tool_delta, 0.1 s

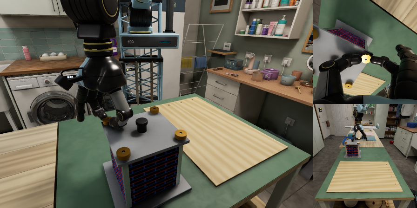R -124 239 373, 0 100 0, -79 0 62, 20, tips 0 -20 157, 30 94 176, 0 24 158, -30 94 176. Base. Camera 413, 0 44 90, 100 -1 0

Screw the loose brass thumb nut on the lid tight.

R500500500500500504485t500515492i500501500m500477488r500500500 B500500500
